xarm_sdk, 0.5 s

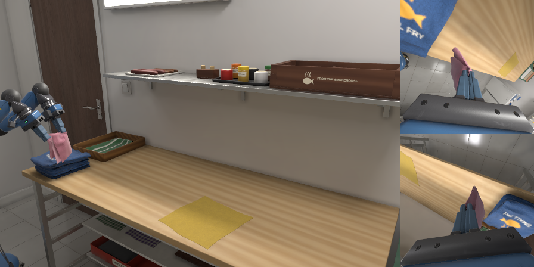R 595 -12 269, 50 8 -86, -85 22 -48, 3. L 624 104 266, 43 -25 -87, 84 -23 49, 3. Base. Camera 1268 -1445 724, 2 95 -30, 100 -3 -2
right.set_servo_cartesian([595.1, -12.1, 268.7, -150.9, 10.3, -98.8])
right.set_gripper_position(27)
left.set_servo_cartesian([624.0, 103.8, 265.6, 150.8, 6.4, 71.2])
left.set_gripper_position(28)
base.move(0.0, 0.0, 0.0)

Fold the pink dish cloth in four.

right.set_servo_cartesian([595.1, -9.9, 268.8, -150.9, 10.2, -98.8])
right.set_gripper_position(51)
left.set_servo_cartesian([624.1, 106.3, 265.3, 150.8, 6.5, 71.3])
left.set_gripper_position(0)
base.move(67.8, -70.9, 7.2)
